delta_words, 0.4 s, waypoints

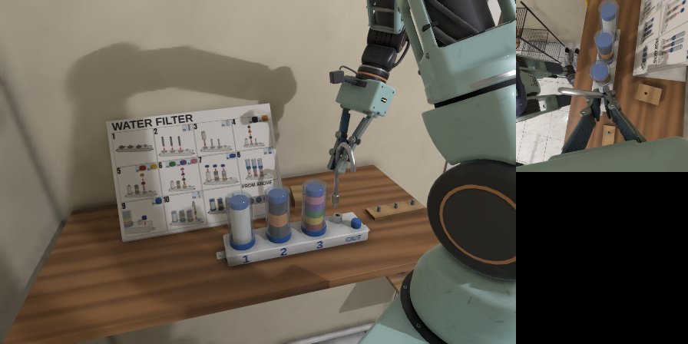R 161 322 635, -35 90 -24, -56 0 83, 8. Base. Camera 1367, -2 47 88, 100 5 0

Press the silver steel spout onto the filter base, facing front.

R down 4 ccw 1 close 8 B500500500
